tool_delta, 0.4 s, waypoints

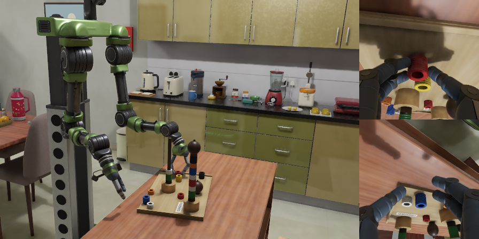R -227 671 1283, 38 92 11, -29 0 96, 38, tips 0 -28 145, 12 27 147, -12 27 146. L 18 703 1589, -7 92 -38, 99 0 -17, 24, tips 0 20 145, 12 -21 146, -12 -21 146. Camera 1547, 1 25 97, 100 -3 0

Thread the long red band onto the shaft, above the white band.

R500500500500500500499t500500501i500499500m500500500 L455485426500500500485t500495499i500506499m500505499
